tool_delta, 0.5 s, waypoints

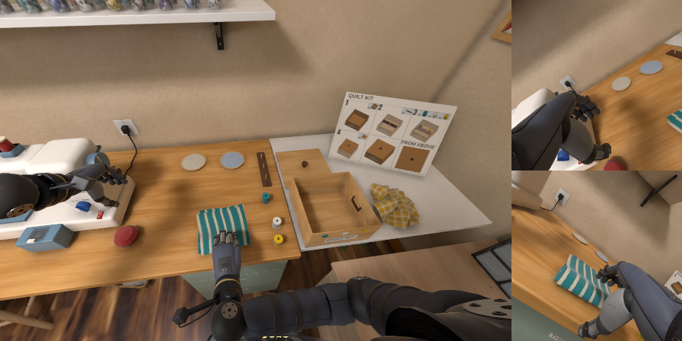R -102 616 208, -9 89 45, -16 -46 88, 87, tips 14 -4 124, 21 98 125, 4 97 126, -13 98 122, -28 98 106. L -380 431 311, 12 98 15, 13 14 -98, 55, tips 15 -12 124, 21 -81 125, 4 -82 125, -13 -82 122, -28 -84 110. Base. Head -8 48. Camera 657, 0 74 67, 100 0 0

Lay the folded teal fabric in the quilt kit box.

R499505505504500500507t501497500i500503500m500504500r500504500l500503498 L500500500500500500501t500500500i500501500m500501500r500501500l500501500 B500500500
